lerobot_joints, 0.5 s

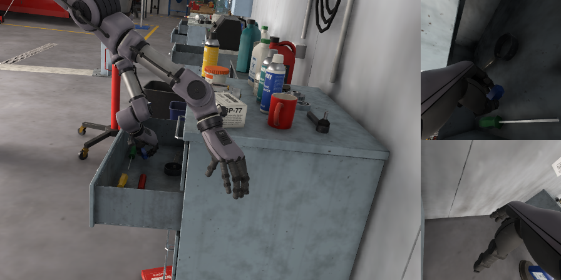R joints 51 -23 11 138 34 -137, 616 93 284, 0 0 -100, 100 0 0, 96, tips 15 -12 123, 26 105 124, 5 106 125, -16 106 122, -40 102 103. L joints -33 6 69 135 57 -88, -28 352 50, -44 14 -89, -39 -92 4, 21, tips 15 -29 124, 22 -64 126, 5 -66 124, -11 -40 60, -27 -37 55. Torso joints 592. Base. Camera 1159 -610 739, -61 70 -37, 72 68 11
{"right_j1.pos": 50.9, "right_j2.pos": -23.0, "right_j3.pos": 11.5, "right_j4.pos": 137.5, "right_j5.pos": 34.2, "right_j6.pos": -137.0, "right_grip.pos": 100, "right_thumb_x.pos": 15.0, "right_thumb_y.pos": -12.0, "right_thumb_z.pos": 123.1, "right_index_x.pos": 25.9, "right_index_y.pos": 105.4, "right_index_z.pos": 124.4, "right_middle_x.pos": 5.0, "right_middle_y.pos": 106.3, "right_middle_z.pos": 125.3, "right_ring_x.pos": -16.1, "right_ring_y.pos": 106.2, "right_ring_z.pos": 121.7, "right_little_x.pos": -39.7, "right_little_y.pos": 102.0, "right_little_z.pos": 103.2, "left_j1.pos": -32.6, "left_j2.pos": 6.0, "left_j3.pos": 69.4, "left_j4.pos": 135.1, "left_j5.pos": 57.0, "left_j6.pos": -88.0, "left_grip.pos": 22, "left_thumb_x.pos": 15.2, "left_thumb_y.pos": -29.0, "left_thumb_z.pos": 123.6, "left_index_x.pos": 22.0, "left_index_y.pos": -64.4, "left_index_z.pos": 125.5, "left_middle_x.pos": 5.0, "left_middle_y.pos": -66.0, "left_middle_z.pos": 124.3, "left_ring_x.pos": -11.4, "left_ring_y.pos": -40.1, "left_ring_z.pos": 60.1, "left_little_x.pos": -27.1, "left_little_y.pos": -37.4, "left_little_z.pos": 55.2, "t1.pos": 592.3, "forward.pos": 0.0, "left.pos": 0.0, "turn_left.pos": 0.0}

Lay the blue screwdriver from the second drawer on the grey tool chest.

{"right_j1.pos": 50.9, "right_j2.pos": -23.1, "right_j3.pos": 11.6, "right_j4.pos": 137.5, "right_j5.pos": 34.2, "right_j6.pos": -137.0, "right_grip.pos": 100, "right_thumb_x.pos": 15.0, "right_thumb_y.pos": -12.0, "right_thumb_z.pos": 123.1, "right_index_x.pos": 25.9, "right_index_y.pos": 105.4, "right_index_z.pos": 124.4, "right_middle_x.pos": 5.0, "right_middle_y.pos": 106.3, "right_middle_z.pos": 125.3, "right_ring_x.pos": -16.1, "right_ring_y.pos": 106.2, "right_ring_z.pos": 121.8, "right_little_x.pos": -39.7, "right_little_y.pos": 102.0, "right_little_z.pos": 103.2, "left_j1.pos": -47.3, "left_j2.pos": 8.6, "left_j3.pos": 92.2, "left_j4.pos": 139.5, "left_j5.pos": 43.5, "left_j6.pos": -90.7, "left_grip.pos": 6, "left_thumb_x.pos": 19.2, "left_thumb_y.pos": -61.2, "left_thumb_z.pos": 109.6, "left_index_x.pos": 20.0, "left_index_y.pos": -45.0, "left_index_z.pos": 118.0, "left_middle_x.pos": 5.0, "left_middle_y.pos": -52.5, "left_middle_z.pos": 118.9, "left_ring_x.pos": -11.5, "left_ring_y.pos": -41.1, "left_ring_z.pos": 56.7, "left_little_x.pos": -27.2, "left_little_y.pos": -38.6, "left_little_z.pos": 51.6, "t1.pos": 592.4, "forward.pos": -0.1, "left.pos": 0.1, "turn_left.pos": 0.0}
